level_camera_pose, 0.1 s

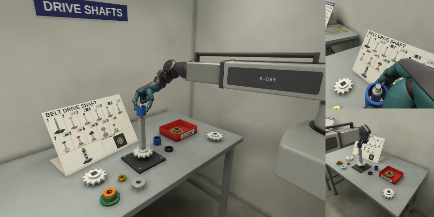R -103 289 836, -19 87 -45, -92 0 40, 37, tips 15 19 122, 23 71 123, 6 71 123, -8 29 64, -17 31 56. Base. Camera 560, 0 33 94, 100 1 0
R474572459481587455408500540037t500500500i500500500m500500500r500500500l500500500 B500500500

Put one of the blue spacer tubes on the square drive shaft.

R474576459481587455408500540023t502524493i499490498m500488496r500500499l500500501
